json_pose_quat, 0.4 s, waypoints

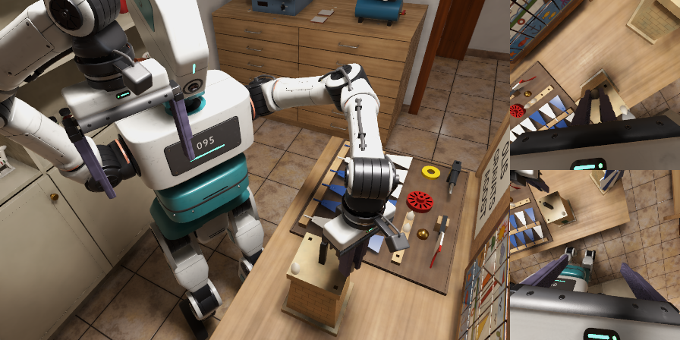R 331 -172 516, 0 0 -100, 0 -100 0, 128. L 555 96 247, 0 1 -100, -4 -100 -1, 18. Base. Camera 776 -234 888, -62 36 -69, 56 82 -8
{"right": {"position": [0.331, -0.172, 0.516], "rotation": [0.000, 1.000, 0.000, 0.000], "gripper": 0.128}, "left": {"position": [0.555, 0.096, 0.247], "rotation": [0.003, -1.000, 0.018, 0.000], "gripper": 0.018}, "base": [0.000, 0.000, 0.000]}

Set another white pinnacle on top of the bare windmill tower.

{"right": {"position": [0.331, -0.171, 0.516]}, "left": {"position": [0.553, 0.066, 0.224], "rotation": [0.001, -1.000, 0.018, -0.001], "gripper": 0.000}}
